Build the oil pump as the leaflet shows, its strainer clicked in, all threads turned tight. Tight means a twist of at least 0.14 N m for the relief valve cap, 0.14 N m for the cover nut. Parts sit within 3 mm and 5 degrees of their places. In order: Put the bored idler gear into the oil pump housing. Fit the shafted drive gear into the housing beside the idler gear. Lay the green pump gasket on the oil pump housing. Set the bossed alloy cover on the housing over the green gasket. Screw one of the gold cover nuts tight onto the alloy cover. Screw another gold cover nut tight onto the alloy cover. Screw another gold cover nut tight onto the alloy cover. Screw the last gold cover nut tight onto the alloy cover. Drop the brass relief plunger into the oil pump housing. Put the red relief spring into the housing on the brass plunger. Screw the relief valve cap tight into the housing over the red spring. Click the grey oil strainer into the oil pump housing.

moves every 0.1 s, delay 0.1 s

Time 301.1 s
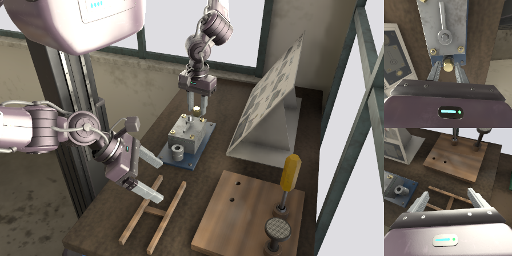C537 R482634377568573506509500400098e387548322 L504645466500600500413500549036e522552536

R499500500500500500464
R504500497500501499500 L499495500
R511501493500501498460 L498488500
R521503487500502497460 L499481500
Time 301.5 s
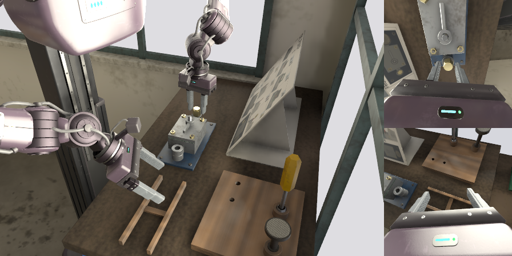C537 R484634375569572505508500400080e388548322 L504643466500600500413500549036e522551535

R530504481500503496460 L501475501500500500519
R537505477500504495466 L510473506
R541505474500505494500 L521474513500500500524
R541506474500505494500 L526477515
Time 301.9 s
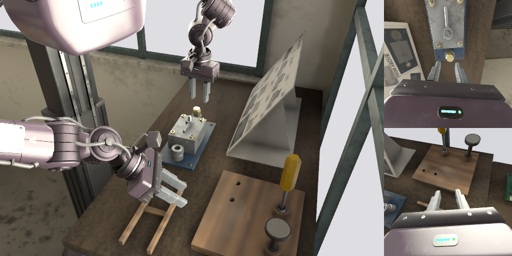C537 R498637367574568502503500400032e393552322 L507633468500600500413500549036e524546536

R541505474500505494500 L524481514
R542505473500505494500e527511501 L519486511
R542505472500504494500e529510502 L513490508
R538506476499504494500e526511504 L507494504
